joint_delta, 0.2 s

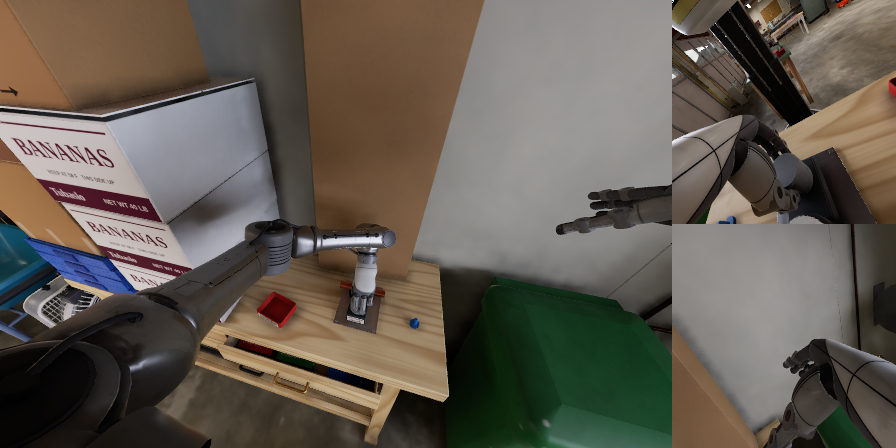R joints 38 65 4 130 -125 88 -77, 571 -254 564, 53 60 -60, 77 -64 4, 104, tips 9 -10 133, 25 112 135, 7 113 135, -11 113 131. L joints 64 23 -74 60 105 -92 -120, 599 108 88, 0 1 -100, 97 25 0, 45, tips 13 -19 134, 26 -80 136, 6 -79 136, -11 -44 71. Torso joints 898. Camera 138 26 789, 74 26 -62, 33 -94 0

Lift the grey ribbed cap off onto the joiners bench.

R502500499501500502501500 L473544533550516570638484t503464490i498517496m500518494r500500497
